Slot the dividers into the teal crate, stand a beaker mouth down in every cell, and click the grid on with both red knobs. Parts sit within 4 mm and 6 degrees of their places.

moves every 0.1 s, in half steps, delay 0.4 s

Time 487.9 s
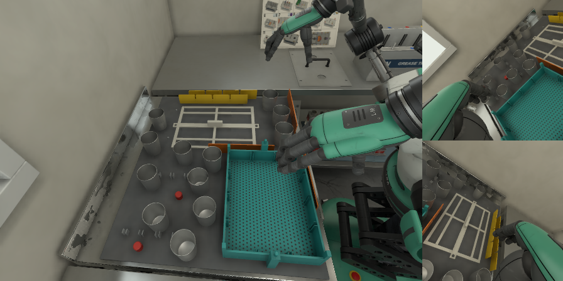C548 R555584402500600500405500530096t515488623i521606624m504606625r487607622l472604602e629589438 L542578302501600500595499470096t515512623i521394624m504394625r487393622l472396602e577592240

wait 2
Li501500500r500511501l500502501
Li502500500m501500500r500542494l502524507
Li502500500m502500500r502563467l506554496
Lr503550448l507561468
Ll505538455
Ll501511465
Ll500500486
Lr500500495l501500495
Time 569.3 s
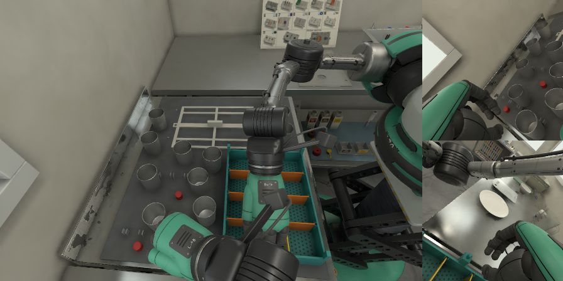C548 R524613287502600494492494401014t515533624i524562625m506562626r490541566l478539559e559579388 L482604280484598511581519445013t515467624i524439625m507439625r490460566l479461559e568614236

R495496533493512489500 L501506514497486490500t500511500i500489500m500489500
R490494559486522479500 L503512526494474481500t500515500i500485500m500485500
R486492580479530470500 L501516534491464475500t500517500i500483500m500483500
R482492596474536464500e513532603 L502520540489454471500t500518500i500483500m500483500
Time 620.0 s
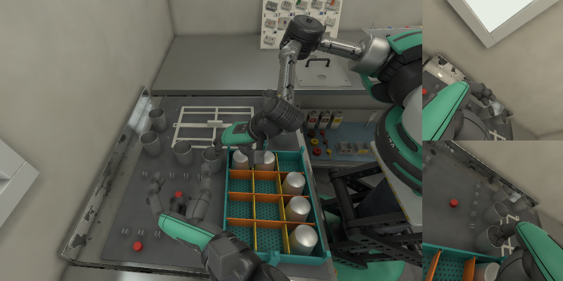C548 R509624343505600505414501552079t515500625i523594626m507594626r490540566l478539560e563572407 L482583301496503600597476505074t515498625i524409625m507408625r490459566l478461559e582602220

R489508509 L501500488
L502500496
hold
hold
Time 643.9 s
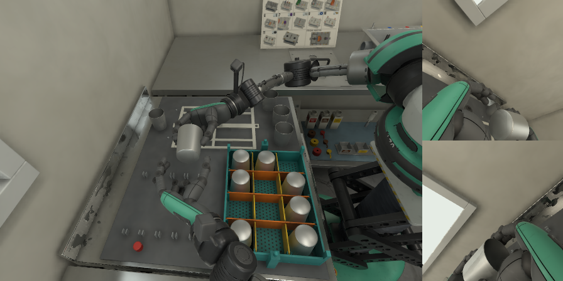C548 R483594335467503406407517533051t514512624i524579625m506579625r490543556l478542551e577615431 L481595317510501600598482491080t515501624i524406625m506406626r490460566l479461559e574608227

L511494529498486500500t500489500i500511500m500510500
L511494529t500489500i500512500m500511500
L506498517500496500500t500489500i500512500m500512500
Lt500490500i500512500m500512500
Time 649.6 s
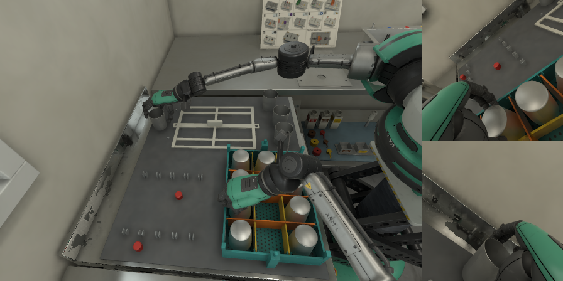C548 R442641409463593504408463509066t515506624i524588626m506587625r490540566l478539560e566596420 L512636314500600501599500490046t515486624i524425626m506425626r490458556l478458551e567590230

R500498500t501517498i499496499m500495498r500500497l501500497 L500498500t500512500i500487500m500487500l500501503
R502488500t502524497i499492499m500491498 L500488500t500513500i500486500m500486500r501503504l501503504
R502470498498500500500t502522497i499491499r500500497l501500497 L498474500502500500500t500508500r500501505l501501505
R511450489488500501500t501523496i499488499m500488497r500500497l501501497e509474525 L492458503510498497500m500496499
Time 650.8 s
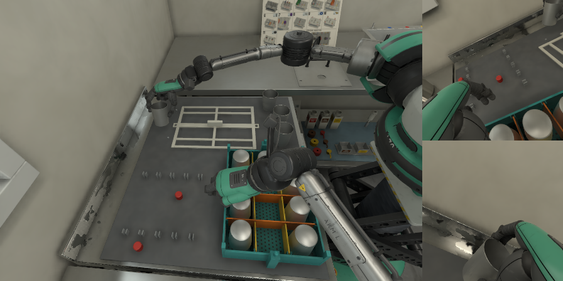C548 R450625399464590477407468520052t515512624i524579625m506580625r490540559l479540553e570591430 L507622317509596527600491497080t515501625i524406626m506406625r490460566l478461559e568589229

R561452429435500495500t502524496r499501499l500501499 L460460520558482478500
R561454429433500497500 L460458522558484478500
R563454429433500497500 L462460524558484478500
R563456429435500497500 L462462524560484478500
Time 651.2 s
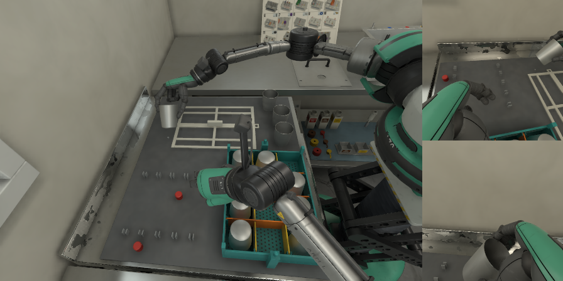C548 R462615385466573441407482532052t515512624i524580625m506580625r490541557l478541552e578592440 L498613323517574565597476501080t515501625i524406626m506406625r490460566l478461559e569591228

R561456427437498496500 L462464524558484478500e493524511
R553462428443498496500 L467466528552486479500
R543468433451500497500 L475470529543486484500
R529476449466500498500 L485482528529490489500
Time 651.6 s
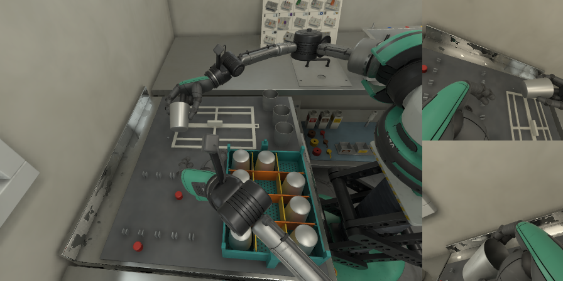C548 R474604370466541415407500537052t515512624i524580625m506580625r490542556l478541551e585596446 L490603328517540590592461499080t515501625i524406626m506406625r490460566l478461559e568596230

R517486466480500500500 L492490521517494494500
R506492483 L499496512
R501500494
hold
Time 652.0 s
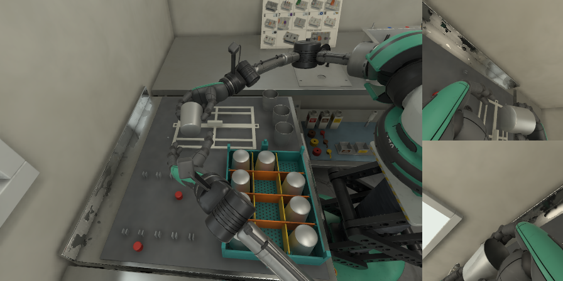C548 R484596356467509406407515534052t515512624i524580625m506580625r490542556l478541551e587605446 L484596334511506599587451493080t515501625i524406626m506406625r490460566l478461559e566600233

hold
hold
L506496517498492500500t500498500i500501500m500503500
L511494531498484500500t500492500i500507500m500509500
L511494531500486500500t500489500i500510500m500512500
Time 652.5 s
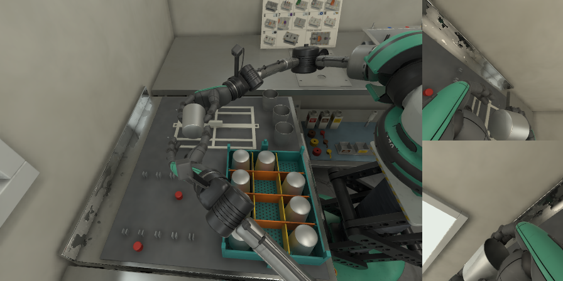C548 R485594353467504406407517533052t515512624i524580625m506580625r490542556l478541551e586609444 L483595336509500600586450492080t515501625i524406626m506406625r490460566l478461559e565602234

L506498517t500489500i500510500m500512500
L501500508t500490500i500510500m500512500
Lt500490500i500511500m500512500
Lt500491499i500512499m500501500
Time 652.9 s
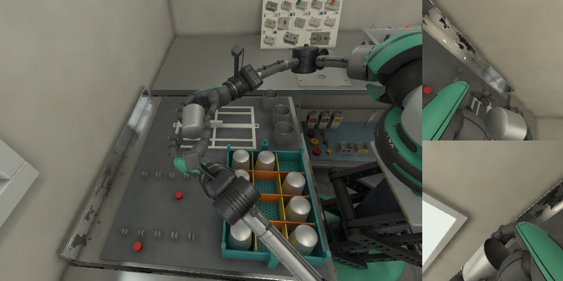C548 R485594353467504406407517533052t515512624i524580625m506580625r490542556l478541551e586609444 L484594340503501600586450498070t515496625i524410626m506412625r490460566l478461559e565600234

Lt500502500i500513500m500498500
Lt500497499i499503499m500504499
Lt501488498i498506498m500509498r500499498l501500498
Rt502518498i499492500m500492499 Lt502478496i498509497m500512497r500500497
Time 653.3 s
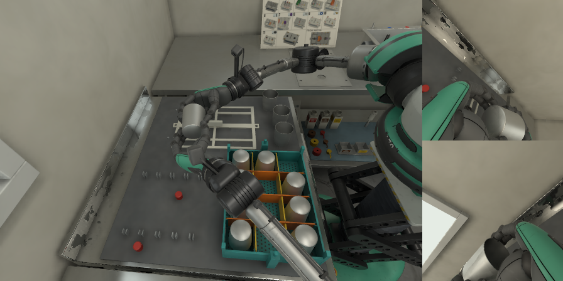C548 R485594353467504406407517533052t515512624i524579625m506579625r490542556l478541551e586609444 L484595341501501600586449500046t515485625i524423626m506424626r490460566l478461559e564599234

R500498500t501506500i500497500m500497500 L502496500t502478496i499511498r500500497l501500497
R500496500t500499500i500501500m500501500 Lt502478496i499512498m500512497r500500497
Rt499499500 L502496500r500500497l501500497
Rt499499500i500502500m500502500 Lr500500497
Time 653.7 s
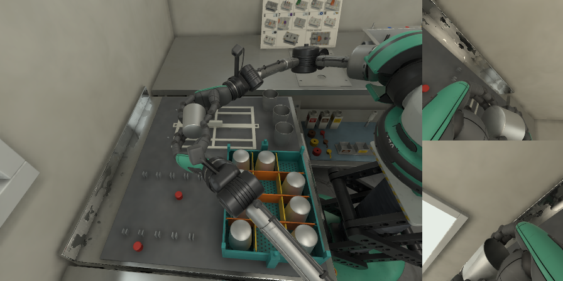C548 R485594353467504406407517533052t515512624i524579625m506579625r490542556l478541551e586609444 L484594341501501600586449500045t515484624i524425625m506424625r490460565l479461558e564599235

Rt500499500i500503500m500503500 Lr500500497l500500498
R500500504t500496500i500506500m500506500r500499501l500499501 L502498496r500499497l500500498
R500500524t500491500i500510500m500510500r501497503l500499504e514484515 L502498476
R503500544r500499506l500499503 L501500456r500499498l500499498
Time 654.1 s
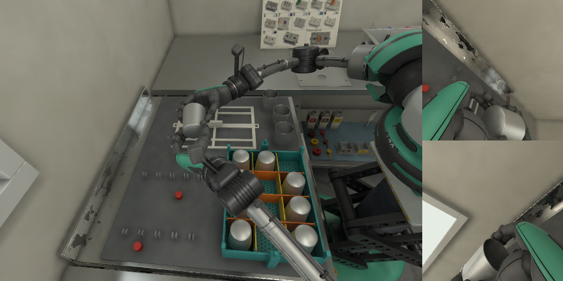C548 R485594353467504406407517533057t515509625i524581625m506581625r490542556l478541551e586609444 L484594341501501600586449499044t515484624i524425625m506425625r490460561l479461555e564599234

R508498543506498501500t500497500r500499505l501499506 L504500459496504504500
R517504528512496501500i499501500l501499504 L514504478493508509500
R532508521527492505500r500500502l501499504 L527506493486516516500r499499499l500499499
R546514521541488508500r500500502 L542512500478524524500
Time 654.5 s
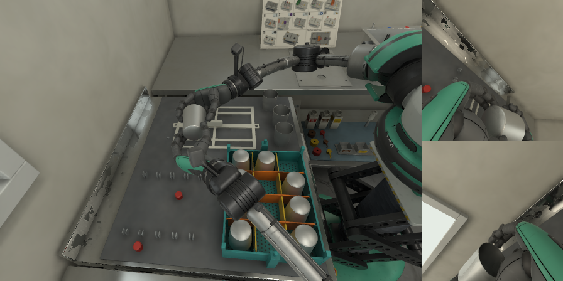C548 R485594356467504406407517533071t515503625i524589626m506589625r490540558l478540553e587608445 L484594339501501600586449499044t515484624i524425625m506425625r490459558l479461553e565599234

R561514522553484511500r500500502 L555512506473532533500
R568516517557480510500r500500502 L564516514469536535500t501478496r500498499l500499500
R570520515558476512500 L568516515468538538500
R570522515558470512500 L568518517468538538500
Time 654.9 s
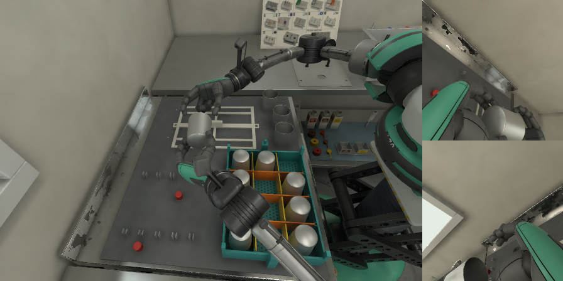C548 R488595362469512406406513532075t515501625i524592626m506591625r490540563l479539558e592602451 L487595334506506600589454497044t515484624i524425625m506425625r490459557l479460552e568599230

R570522515556466512500 L568518517468538538500e500488498
R570522513554464513500 L568516519468538538500
R570522513552460513500 L568516519468536538500
R570522513550458513500 L570518519468536538500
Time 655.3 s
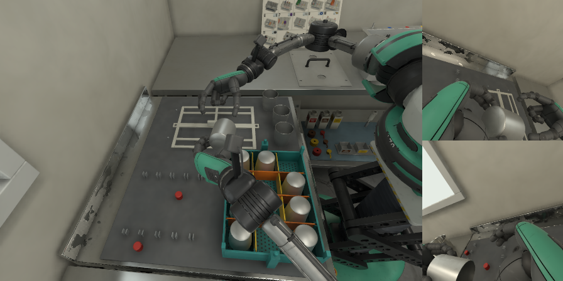C548 R503601366480548415402493519075t515501625i523592626m506592625r490540565l479539559e601594457 L501600336527534590595476480044t515484624i524426625m506425625r490457556l478458551e570600229

R570522513548454513500 L570516519466538538500
R569524511544452514500 L570518519466538538500
R569524511542450514500 L571518521468538538500
R570526513540450514500 L572520521467536536500
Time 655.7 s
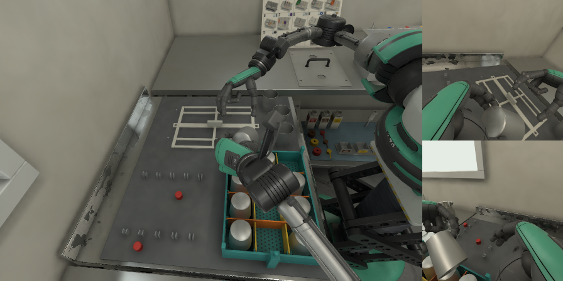C548 R517606370494575434402482489075t515501625i523592626m506592625r490540566l479539559e608590460 L515605339536560571591494459044t515484624i524426625m506425625r490457556l478458551e569598229

R570526513538448514500 L574518520467536536500e482476518
R570526515536448514500 L574520518468538538500
R572526513533446513500 L574520518468538538500
R572528513531444513500 L574522518467536536500
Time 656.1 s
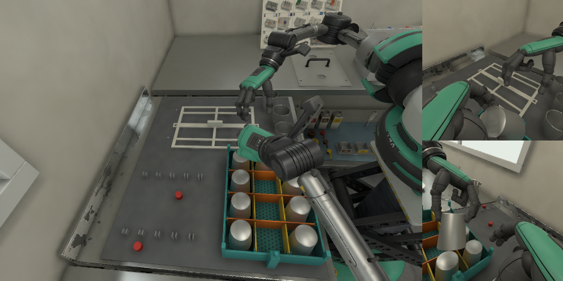C548 R532612374503591459414482453075t515501625i523592626m506592625r490540566l479539559e612589461 L529609342532583545578504437044t515484624i524426625m506425625r490457556l478458551e567596231

R566530511527448511500 L568524517469532533500
R556532512523456510500 L560528516475530529500
R539530508517468506500 L541526512482520520500
R522522504510482503500 L525520506491512511500
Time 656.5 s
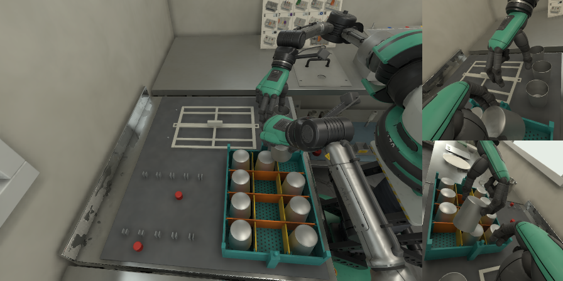C548 R546618377504599484438490422075t515501625i523592626m506592625r490540566l479539559e617589462 L544614345517597518558505418044t515484624i524426625m506425625r490457556l478458551e563592235

R510512501504492500500 L510512501
L504504500500502500500
L500500500
hold
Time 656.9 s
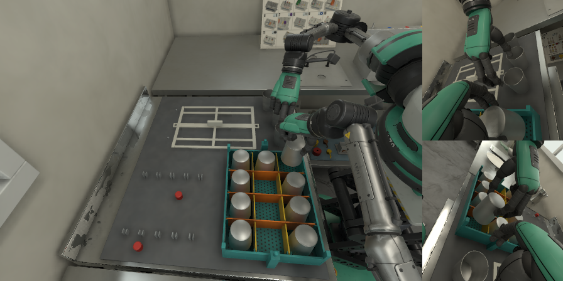C548 R556624380500600499463499407075t515501625i523592626m506592625r490540566l479539559e621589463 L553619347501600500542500409044t515484624i524426625m506425625r490457556l478458551e558589242

hold
R500512498 L500518502498500502500
R500528498500500502500 L500540502498500504500e500508500
R500544500 L500562502
R500552502 L498566500
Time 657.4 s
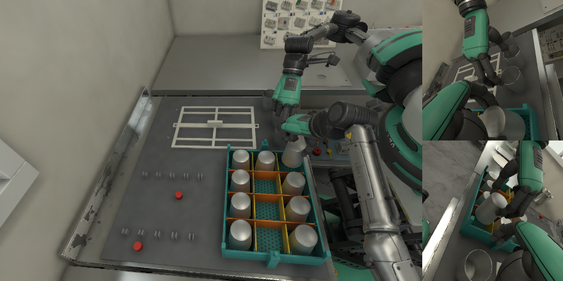C548 R557625380500600500465500407075t515501625i523592626m506592625r490540566l479539559e621589463 L554621347500600500541500409044t515484624i524426625m506425625r490457556l478458551e558589242

R500546500 L500556500
R500532500 L500534500500500502500
R502516500 L502514500
hold
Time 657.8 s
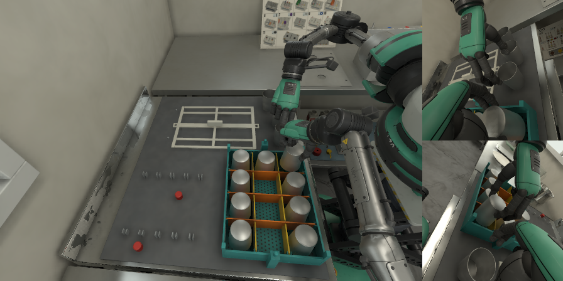C548 R557630380500600500465500407075t515501625i523592626m506592625r490540566l479539559e622590463 L554628348498600499541500409044t515484624i524426625m506425625r490457556l478458551e558591242

hold
hold
R500500500t500501500i500498500m500497500 L498500500t502483498i499508499m500509498
R500502500t500507500i500492500m500492500 L498502500t500494500i500503500m500503500
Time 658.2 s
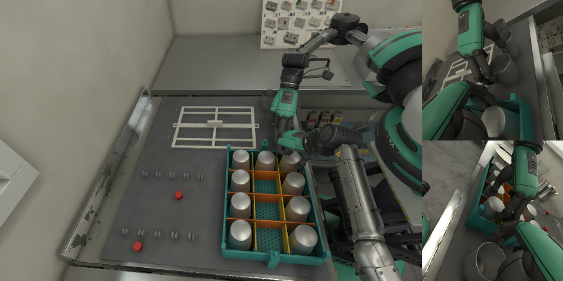C548 R557637380500600500465500406075t515501625i523592626m506592625r490540566l479539559e622592463 L554636348498600499541500409044t515484624i524426625m506425625r490457556l478458551e559595241

Rt500511500i500489500m500488500 L500502500t500501500i500499500m500499500
R500500500t500510500i500489500m500488500 Lt500501500i500499500m500499500
Rt500510500i500489500m500488500 Lt500502500i500498500m500498500
R500496500t500498500i500488500m500498500 L500498500t500502500i500498500m500498500
R500486500t500504499i500500499m500499499 L500488500t500505500i500493500m500494500r500501501l500501501
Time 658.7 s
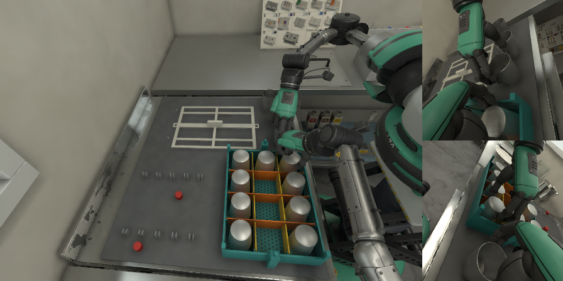C548 R557637380500600500465500407070t515503625i523589626m506588625r490540566l479539559e623592463 L554636348497600499541500409045t515485625i524425626m506425626r490457556l478458551e559595241

R498472500t501515498i499499499m500496498r500501498l500501498e496486500 L498476500502498498500t500509500i499489500m500489500r500501502l500500503
R488456499494504497500t502525497i499496499m500492498r500500497l501500497e492486499 L488462499506496495500t500513500i499485500m500485500r500502506l500501504
R474446501485510491500i499491499m500490498r500500497l501500497 L474452499513490489500r500501504l501503504
R454446503472516485500t501522497i499487498m500486497r500500497l501500498 L454450499522482480500r500503504l501502505
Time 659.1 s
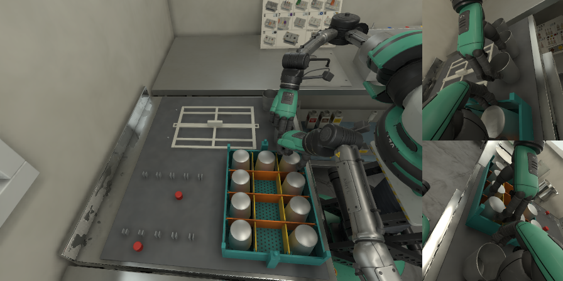C548 R557637380500600500465500407053t515509625i524577626m506578626r490540566l479539559e623592463 L554636348498600499541500409049t515487625i525423626m506422626r490457556l478458551e559596241

R438452504464522482500r500500497l500500498 L438456498531476473500r500502504
R426460506458526478500l500500498 L423460498537472468500
R424464506455528476500i499489499r500501497l500500498 L419462498541472466500l501500502e521516474
R422464506453528477500 L419464498541470466500r500499501
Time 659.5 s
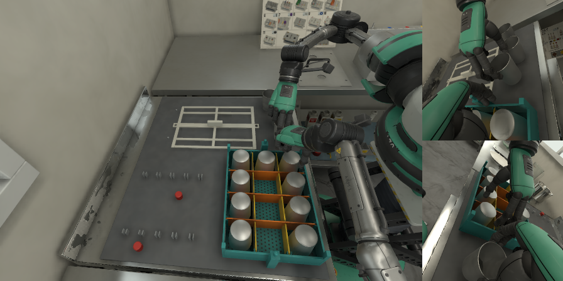C548 R554630380502600496462497408051t516513624i524579625m506579625r490540563l479539557e621590463 L552629348501600503543502410077t515499625i524407626m506407626r490459561l478460555e559594240

R424464504453530477500r500501497l500501498 L421466498541470466500r500499501
R424466504453530477500 L424466500541470466500r500499501
R426468504455528476500 L424468500541470466500
R426468504455528476500t501523496r500501499l500501499 L424468500539470466500
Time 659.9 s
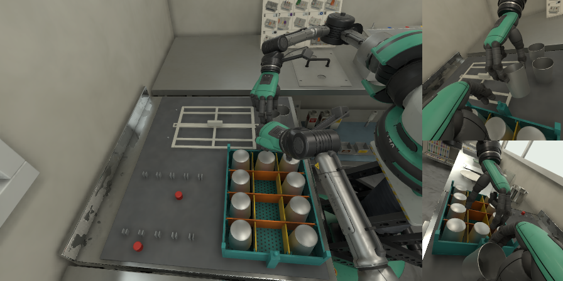C548 R541621380513594468445480419051t516512624i524578625m507578625r490540560l479539554e616591462 L538621349519594528560511421080t515501625i524406626m506406626r490461564l479461559e563596235

R426468504453530477500 L426468500539470466500
R428468501453530477500 L426468500541470466500e499516506
R428468501453528477500r499501499l500501499e472532485 L428468499540470464500
R428466499455528476500e472540481 L428468499541470466500
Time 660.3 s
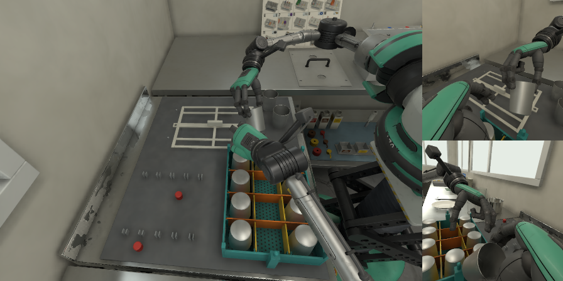C548 R526613379518575437427468440051t516512624i524578626m507578625r490541557l478540552e610594460 L523614350531576557578514439080t515501625i524406626m506406626r490460566l479461560e565601234

R428468499455530476500e474548479 L428468501539470466500
R430468499453530477500e475548476 L428470503539468466500
R433470497453528477500e475548474 L430470505539470466500
R439472492460526480500e475542472 L441472510535474470500
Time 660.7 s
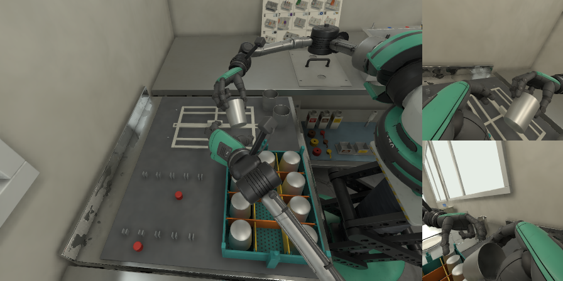C548 R511606379514548414412467467051t515512624i524577626m507578625r490542556l478541551e604599457 L508606350532549581591507460080t515501625i524406626m506406626r490460566l479461560e565604235

R448476485468522483500e477536474 L451476513530478475500
R466482483477514490500e482526480 L469484515520484484500
R482490484487508495500e488516485 L486492516511490491500
R495494490e495508492 L495496511
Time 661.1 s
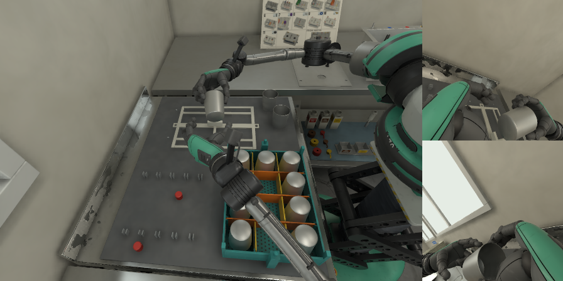C548 R496598378501517401403477495051t515512624i524577626m507578625r490542556l478542551e599608453 L493599352521518596598493480080t515501625i524406626m506406626r490460566l479461560e563606239

Re500502498
R502500498500500500500
hold
hold
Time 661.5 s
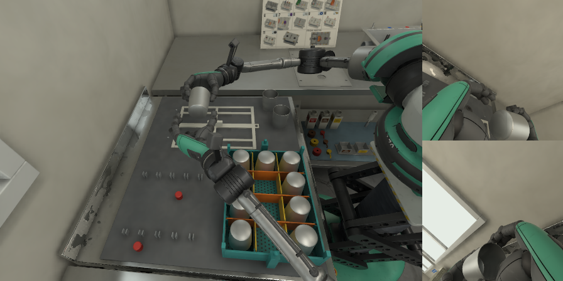C548 R488595375492500400401486508051t515512624i524577626m507578625r490542556l478542551e595614448 L485595354510501599598482490080t515501625i524406626m506406626r490460566l479461560e560605242

hold
L505498514498498500500t500498500i500502500m500502500
L509496525498496500500t500492500i500507500m500508500
L509496527t500489500i500511500m500511500
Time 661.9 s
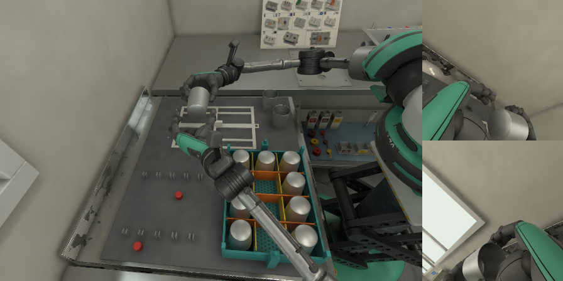C548 R488594375491500400401486509051t515512624i524577626m507578625r490542556l478542551e594614448 L485595355510500600598482490080t515501625i524406626m506406626r490460566l479461560e560604242

L504498516500498500500t500489500i500511500m500512500
Rt503523497r500501500 L501500508t500490500i500511500m500512500
Lt500490500i500512500m500512500
Lt500490500i500512500m500513500
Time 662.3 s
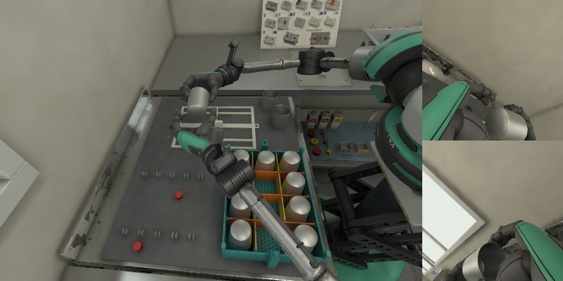C548 R488594375491500400401486509051t515512624i524577626m507578625r490542556l478542551e594614448 L486595357509501600598482492075t515499625i524409626m506408626r490460566l479461560e559602243

Lt500501499i500501499m500501499
Lt500492499i499503499m500503498r500500499l500500499
Rt500512499i499495499m500494499 Lt501483497i499506498m500507497r500500497l500500497
R500498500t499500500i500501500m500499500 L502498500t501478496i499510498m500511497
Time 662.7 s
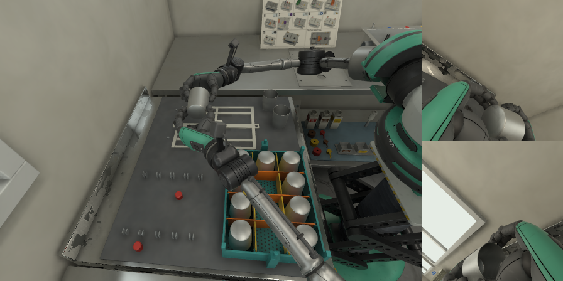C548 R488594375491500400401486509051t516512624i524577626m507578625r490543556l478542551e594614448 L486595360508501600598482493050t515487625i524422626m506422626r490460566l479461560e558602244

R500496500t500499500m500501500 L502496498r500500497l501500497
Rt500499500i500502500m500502500 Lt501478496i499512498m499513497r500500497l501499497
Rt500499500i500502500m500502500
Rt500498500i500503500m500503500 Li499512498r500500497l500500498
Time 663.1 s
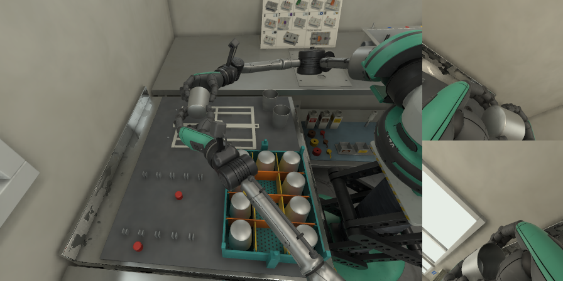C548 R488594375491500400401486509052t516510625i524577626m507577625r490543556l478542551e594614448 L486595360508501600598482493045t515484624i524424625m507424625r490460564l479461558e558602244

R501500506t500493500i500510500m500509500r500498503l501498503 L499498494t502478496l500500498
R502500516t499490500i500512500m500512500r500497504l500499503e506510499 L500498484r500499497l500500498
R506500523500498502500t499494500r500498507l501498506e508514499 L502500478
R512500521502496504500t499500500r500500504l500499504e508516497 L504500479496502502500l500499498
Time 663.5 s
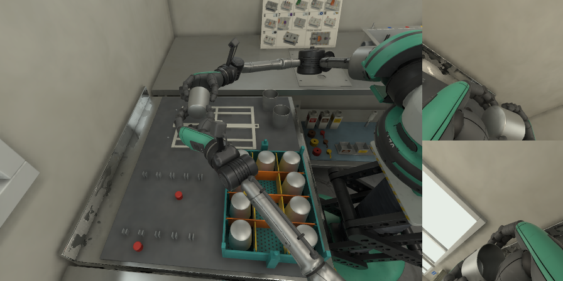C548 R488594375491500400401486509057t516508625i524579626m507579626r490543556l478542551e594614448 L486594359508501600598482493044t515484624i524425625m506425626r490460560l479460555e558602244

R522504520509488511500r500500503e508520495 L510504481489506507500
R534512523518478520500r500500502l500500502e505522491 L520506478481512512500r499499499
R545518526523470528500r500500502 L532512475474516517500
R555518523527464531500r500500502l501500502 L538512476468518521500
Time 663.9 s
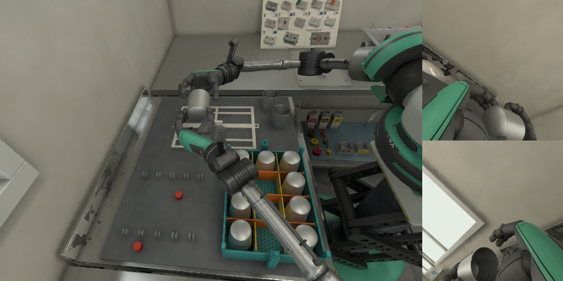C548 R488594378492500400401485508077t515499625i524591626m507591626r490540562l478540556e595616448 L486594356508502600598482493044t515485624i524425625m506425626r491459557l479460553e559602242

R560520520530462535500r500500502 L542516480464520524500r500498499l500499499
R562518520530460537500 L542514480464522524500
R562518520530460537500 L542514480464522524500
R562518518530460537500 L542514480464522524500e510478483
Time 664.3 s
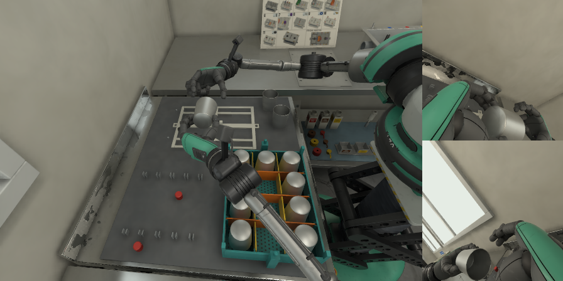C548 R496597383506512401405471491075t515501625i524592626m507592625r490541564l478540558e597619447 L491597352515517597599490487044t515485624i524425625m506425626r490458557l478459551e561601239

R564520518532460537500 L544516479464522524500
R564518518532460535500 L544516481464520524500
R564518516532460535500e497478510 L544516481464520524500
R564518516530458535500e499478510 L545516483462522524500
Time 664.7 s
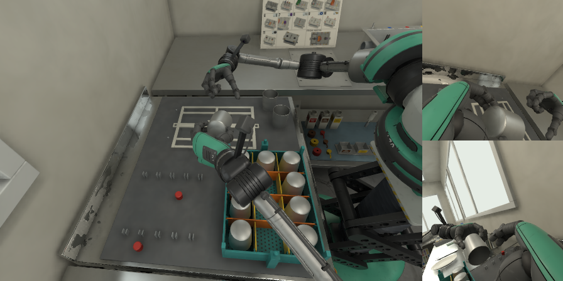C548 R509602387525536410421454459075t515501625i524592626m507592625r490541566l479540559e596619446 L499601347524543587596501473044t515485624i524425625m506425626r490457556l478458550e564599235

R566520515532458537500 L544516481462522522500
R566520515532460537500 L544516481464520522500
R568520515532460537500 L546518481464520524500
R568518515530460535500e522476522 L547518483464522524500
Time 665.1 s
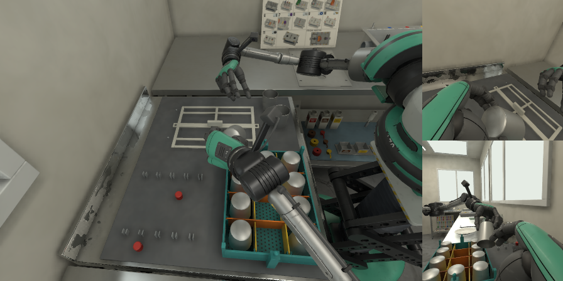C548 R522608391535561429448449431075t515501625i524592626m507592625r490541566l479540559e595616448 L508605343526567570591508459044t515485624i524425625m506425626r490457556l478458550e566595232

R570520515530460535500e529474525 L547518483464522524500
R570522515530460535500 L547518483464520524500
R570524515532460535500 L547518485464520524500
R570522515530462535500 L547518485464520522500
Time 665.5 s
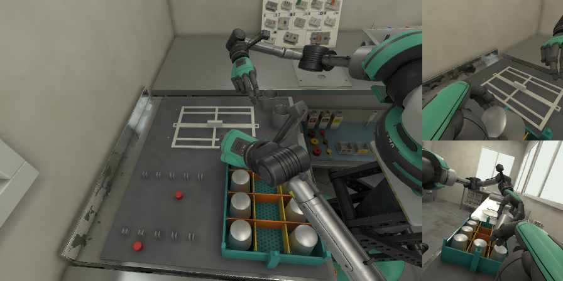C548 R535613395533583454483457411075t515501625i524592626m507592625r490541566l479540559e597613450 L517610338522586546582509444044t515485624i524425625m506425626r490457556l478458550e567592230

R566524515528464533500 L545522485466520520500
R560528514525466530500 L541526486470518519500e500486500
R547528509520474522500 L529526489477514514500e500488500
R531524505513484513500 L517522492485508510500
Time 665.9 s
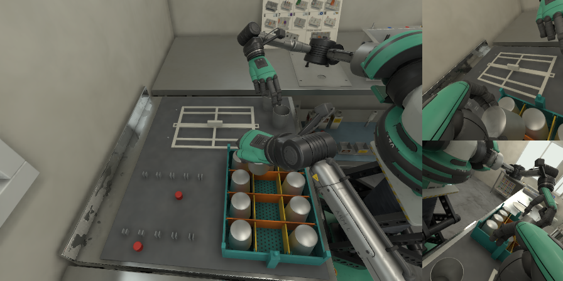C548 R548618400519596480517477404075t515501625i524592626m507592625r490541566l479540559e604608455 L526614334512597521572506431044t515485624i524425625m506425626r490457556l478458550e568588229

R514516503507492505500 L508514497
R504508502
hold
hold
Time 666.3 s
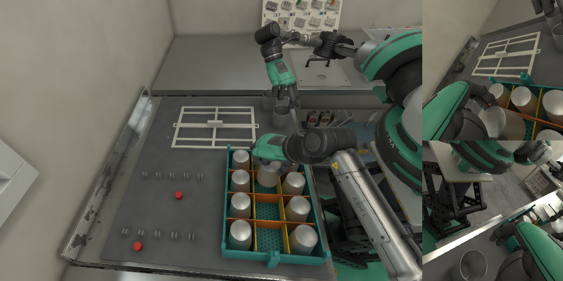C548 R559623403502600498539497408075t515501625i524592626m507592625r490541566l479540559e613604460 L533619331501600501564500423044t516485624i524425625m506425626r490457556l478458550e568586230

hold
R500512500500500502500 L500518500
R500526500 L498540500502500502500
R502544500 L500562500
R502550500 L500566500502500502500
